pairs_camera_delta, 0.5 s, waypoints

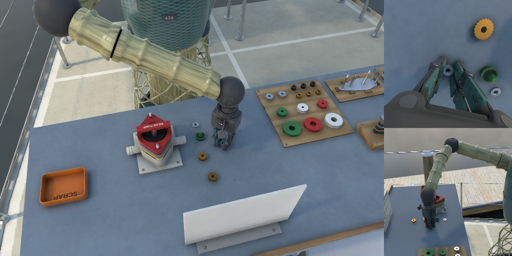R 105 43 1063, 0 62 78, -85 -41 32, 19. Base. Camera 879, 0 -62 -78

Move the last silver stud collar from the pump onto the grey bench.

position x=+0 y=+0 z=+0 grip=+13 | base forward=+0 left=+0 turn_left=+0.0
